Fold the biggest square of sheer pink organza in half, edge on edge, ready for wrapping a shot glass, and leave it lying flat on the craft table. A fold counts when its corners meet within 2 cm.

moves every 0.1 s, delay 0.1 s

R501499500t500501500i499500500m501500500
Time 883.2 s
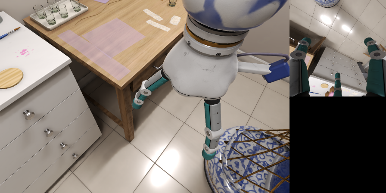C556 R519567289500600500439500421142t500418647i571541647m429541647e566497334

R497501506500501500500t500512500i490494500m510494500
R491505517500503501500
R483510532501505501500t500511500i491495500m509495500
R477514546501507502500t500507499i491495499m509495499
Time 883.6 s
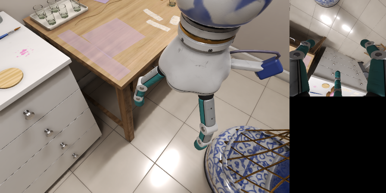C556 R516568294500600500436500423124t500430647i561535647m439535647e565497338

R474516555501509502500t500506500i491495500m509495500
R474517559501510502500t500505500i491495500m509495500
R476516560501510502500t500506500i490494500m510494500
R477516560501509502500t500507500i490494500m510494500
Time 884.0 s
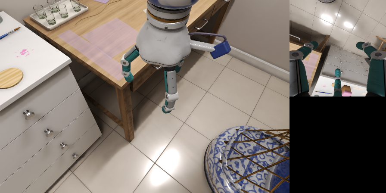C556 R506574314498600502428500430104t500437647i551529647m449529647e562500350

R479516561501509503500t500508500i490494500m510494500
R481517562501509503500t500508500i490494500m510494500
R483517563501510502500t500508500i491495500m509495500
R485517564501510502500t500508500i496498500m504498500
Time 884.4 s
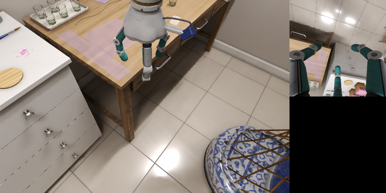C556 R499581336496600503421498439079t500447647i539522647m461522647e560502364

R486517564501509502500t500508500i497498500m503498500e497502537
R488517564502509503500t500502500
R491518563502509502500t500509499i485491497m515491497
R493521563501509502500t500505500i499499500m501499500
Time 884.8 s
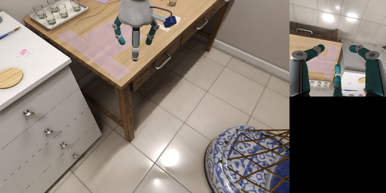C556 R493587359494600505414497448068t500453647i534520647m466520647e559503376

R495524563501509502500t500505500i501501500
R496525562501509502500
R498527560501509502500t500501500
R500530559501508502500m499501500
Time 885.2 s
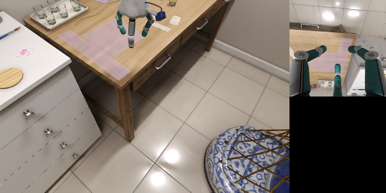C556 R491596381493600506409496458065t500459647i535520647m465520647e559506389

R502532559501508502500
R502533558502508503500
R505533555502508502500
R505532550501507502500
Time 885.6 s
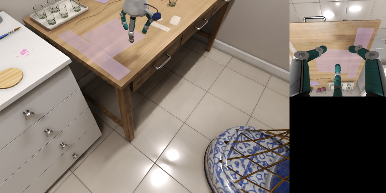C556 R492608402491599508406494467066t500459647i535520647m465520647e559512400

R505526540501506502500e501519524
R504521532e505523523
R503514520501503501500e506525517
R502508511e506520512
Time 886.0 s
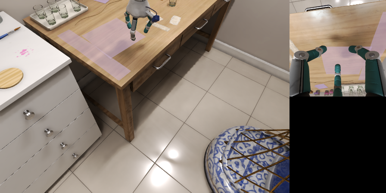C556 R493617415491599509404494473066t500459647i535520647m465520647e560519408

R500503504e505514507
hold
hold
R501499499
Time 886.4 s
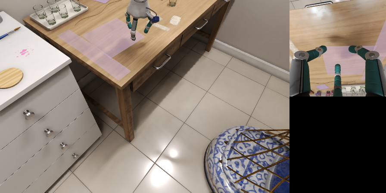C556 R493617416490599510404493473066t500459647i535520647m465520647e561522410

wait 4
R501499498
hold
hold
hold
R496502504
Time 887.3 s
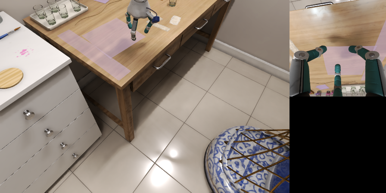C556 R493617416490599510404493473066t500459647i535520647m465520647e562522410

R492505510
R489509516
R487512519500499501500
R486514520
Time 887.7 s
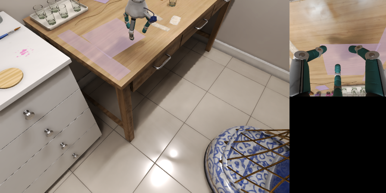C556 R490620421491599509404493473066t500459647i535520647m465520647e558526412

R487516520501499501500
R490517516
R492515512
R495511507
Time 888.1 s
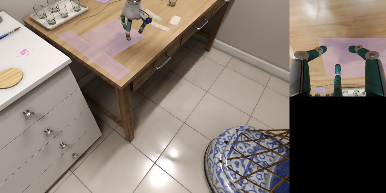C556 R485626427490599509404493472066t500459647i535520647m465520647e555535413

R498511503
R501511500
R501509499
R501506499
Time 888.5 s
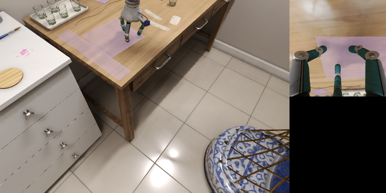C556 R485630428490599510404493472066t500459647i535520646m465520647e554538412

hold
hold
hold
Re503511498
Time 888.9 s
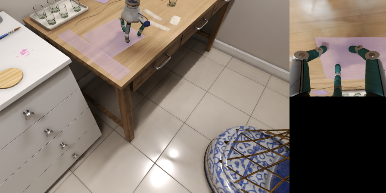C556 R485630428490599510404493472066t500459646i535521646m465520647e554539412

Re504519497
R500502499e505523495
Ri501499501e504524493
Re503523492
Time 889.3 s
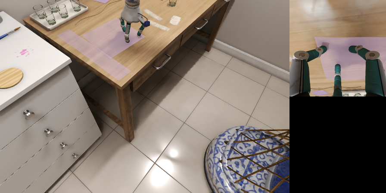C556 R485630428490599509404493472066t500459646i535520646m465520647e556545411

Re502521491
R501502499e502519491
Rt500499501e501515492
hold
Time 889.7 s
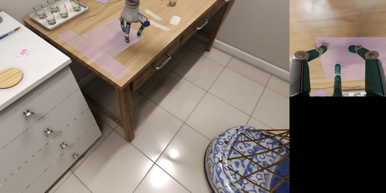C556 R484630428490599509404493472065t500459646i535520647m465520647e556551408

Ri501501501
R501502499
hold
Rt500498500
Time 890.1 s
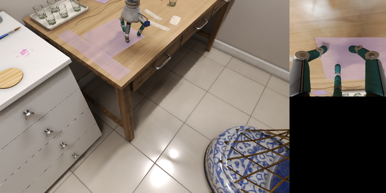C556 R485630428490599509404493472065t500460647i535521647m465520647e556551408

Rt500497500i502500500
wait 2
R504502496500499500500t500497501
R509501494i502499501
R517501490499498499500t500496501
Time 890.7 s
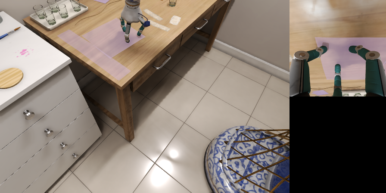C556 R485630428490599509404493472065t500460646i535521646m465520647e557553407

R523502487499498498500
R527502486498498497500
R527502485498497498500
R528502484498497497500
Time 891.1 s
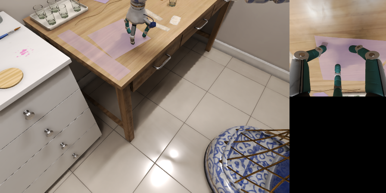C556 R493630424492599507405494470067t500458647i536521647m465520647e564563402

R528502484498497497500t500499500e517516483
R528502484498498497500e517511483
R528502484498497497500i501499500e516506484
R528502484498497497500t500499500e517503483
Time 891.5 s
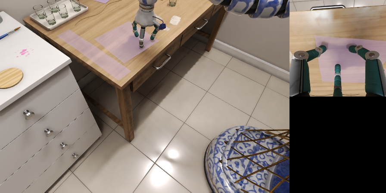C556 R504630418495600504406496466067t500458647i535521647m465520647e570568396

R528502484498497497500t500500501e518502481
R528502485498498497500t500500501e516501482
R527502486498498497500e516500482
R523502487498498497500t500499500e513500484
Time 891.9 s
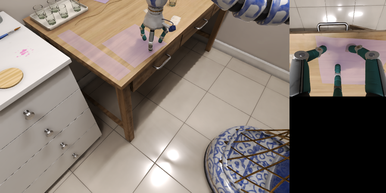C556 R512631414497600502407498464065t500459647i536520647m465520647e576568389

R519502489e509501486
R512501493499499499500i501501501e506502490
R508501496
hold
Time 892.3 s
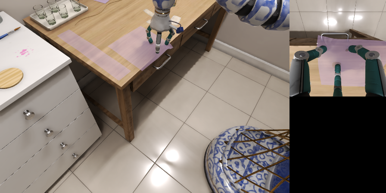C556 R518631411499600500408499462066t500459647i535520647m465520647e578568385

hold
hold
R501501499t500501500
Ri502500500
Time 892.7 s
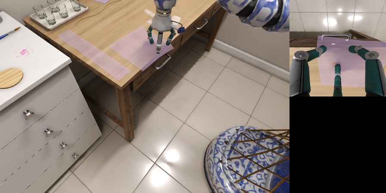C556 R518631411499600500408499462066t500459647i535521647m465521647e579568385

hold
R502501499500498499500i503499500
R503501499500497500500
R504501500501495500500
R504501500501494500500
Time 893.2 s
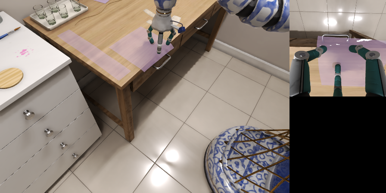C556 R519631411499600500409499459066t500460647i537520647m465521647e579569384

R504501501501494500500t500499500
R504501501500494500500i500499501
Rt500498500i498500500
hold
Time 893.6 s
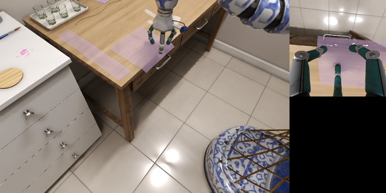C556 R520631411499600501412499453066t500460646i537520647m464521647e580569383

Rm500499500
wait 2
R501495500
R501490499
R502486497502504502500
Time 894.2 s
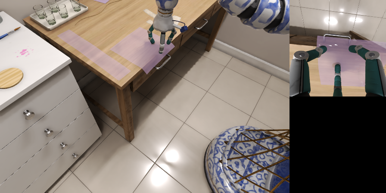C556 R520630411499600501412499453066t500459646i536520647m464520647e579568383

R503486494504509505500
R503488489507511509500t500501500m500501500
R502488484509509513500
R502492479511504514500e523506435
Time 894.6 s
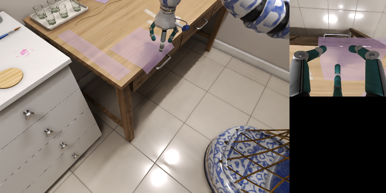C556 R520626410492599506408495461066t500459647i536520647m465520647e583569370

R503496476513501515500
R504503472513499515500
R505511469513499515500
R508512472514500516500e541529440
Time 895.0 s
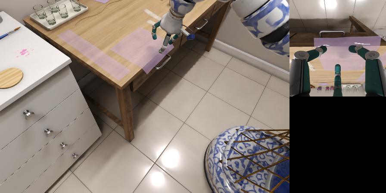C556 R521624402474595519410483460066t500459647i536520647m465521647e594572348

R509517475514501516500e545538449
R506521479514501516500e545547460
R503526485514500516500e544552472
R496524492513500515500e536547484
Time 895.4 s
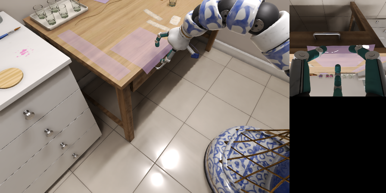C556 R523630394457584533414472458066t500459647i536520647m465521647e609586333

R490521500511500513500e525537495
R486512507507500509500e510523504
R485504509t500505500i496498500m504497500
R490498507i495498500
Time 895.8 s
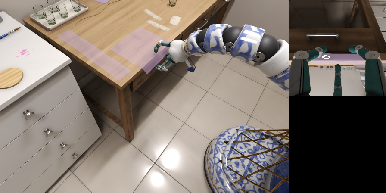C556 R520636395446573542418466454066t500459647i536520647m465521647e614596333

R495494504501500501500t500505500i495498500m504497500
R499494500t500505500i495497500m504498500
R500495499t500505500i496497500m504498500
R501496498t500505500i496497500m504498500
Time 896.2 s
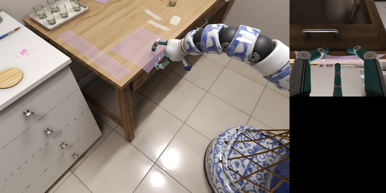C556 R518635397445572543418466454054t500466647i530518647m469518647e613596334

Rt500505500i495497500m504498500
R501497498t500505500m504498500
R501497498t500505500i495498500m504498500
R502497498t500505500i495497500m504498500
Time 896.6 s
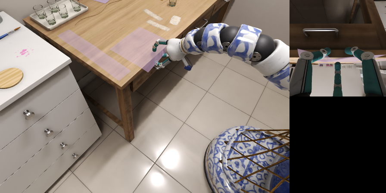C556 R518634396445572543418465454042t500472647i525514647m474515647e613595333

R502497499t500505500i495497500m504497500
R502497499t500505500i495497500m504497500
R501497499t500505500i495497500m504497500
R501497498t500505500i495497500m504498500
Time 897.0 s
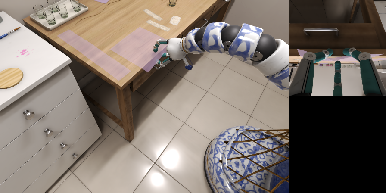C556 R518633396445572543418465454030t500478647i520511647m478512647e614595333

R501497498t500505500i495497500m504498500
R502496498t500505500i495497500m504498500
Rt500505500i495497500m504498500
R502497498t500505500i495497500m504498500
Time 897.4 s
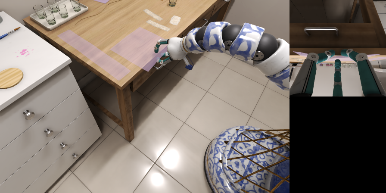C556 R519632396445572543418465454019t500484647i514508647m482510647e614595332

R501497499t500505500i495497500m504498500
R501496499t500505500i495497500m504497500
R501496499t500505500i495497500m504497500
R502497499t500505500i495497499m505497500
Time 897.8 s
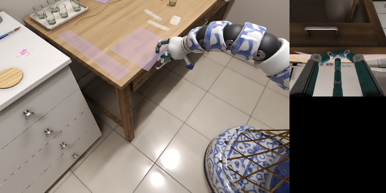C556 R519631395445572543418465454007t500490647i509505647m487507647e614594332

R502498499t500505500i495497499m505498500
Rt500505500i494497499m505498500
Rt500506499i494496499m505497499
Rt500506499i494496499m506496499
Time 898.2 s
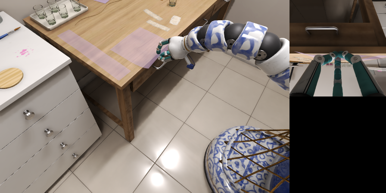C556 R519631395445572543418466454000t500494648i506504648m490506648e614594331

Rm507496499
Rt500505498i495496497m504497498
Rt500509495i489493493m510494494
Rt500511495i487492492m512493493
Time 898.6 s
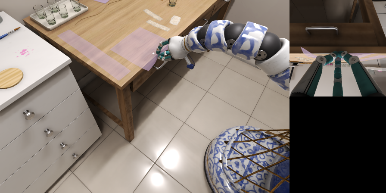C556 R519631395445572543418466454000t500494649i505504649m491506649e614594331

hold
hold
R498491501497500497500t500510495
R496482503494500494500
R491472507492500490500e464464515
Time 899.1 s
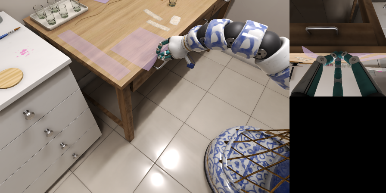C556 R519628395447575541417467455000t500495649i505505649m491506649e611591333

R488469509490500487500
R484467512489499486500
R480468513488499486500
R478472516489499487500
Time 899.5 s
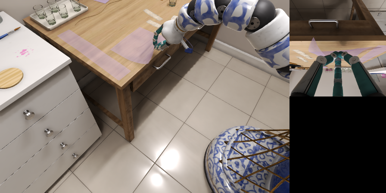C556 R514618399460586531413475458000t500495649i505505649m491506649e595578343

R476477518490500488500
R475483519490500488500
R476489520490500489500
R478494519491499490500
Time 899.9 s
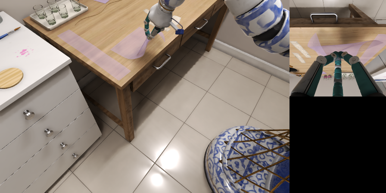C556 R505612405474594521409484461000t500495649i505505649m491506649e580566362

R481499516492499492500
R482502514493499493500
R482504514494500493500e483477559
R483511514494500493500e481478561
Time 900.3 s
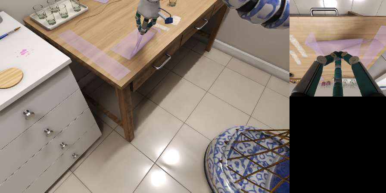C556 R498612411484598514408490461000t500495649i505505649m491506649e571559383

R483514515494500494500
R482519514494500495500
R482521514495500496500e479486540
R483522512496500497500e478486532
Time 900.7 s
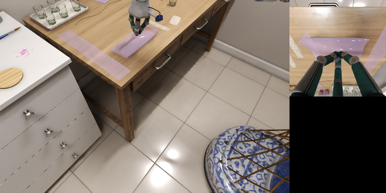C556 R492618416491599509408495462000t500495649i505505649m491506649e564551400

R488522508496500498500e485484526
R490517507e488483521
R495512504
R497506501
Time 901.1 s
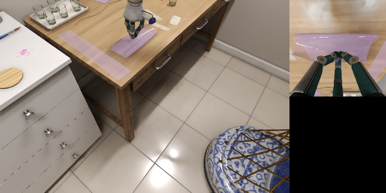C556 R488625420494600505408496462000t500495649i505505649m491506649e558545408

hold
R500501498
hold
hold
hold
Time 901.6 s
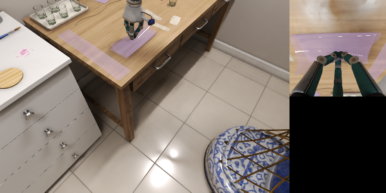C556 R488626419493600505408496462000t500495649i505505649m491506649e558546408

R498500499
R497499499m511492493
R497499499t500503497i495495495m506495495
R498498500t500491498i506501497m496501497
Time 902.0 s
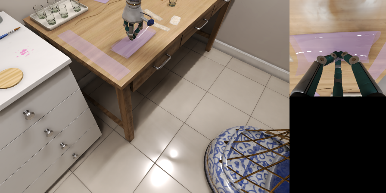C556 R487626419493600505408496462000t500495649i505505649m491506649e557545408

Rt500484499i514506498m490505498
Rt500482499i515508499m488506499
Rt500488500i512507500
Rt500495499i506503500m495502500
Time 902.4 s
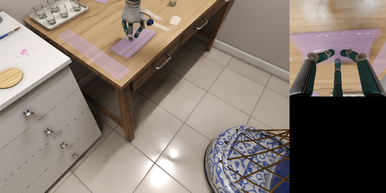C556 R487626419493600505408496462027t500477647i518511647m481511646e557544408

Rm499501500
R501498499t500495500i505503500m496503500
R500494499t500493500i507504500m494504500
R500488500t500495500i505503500m495503500
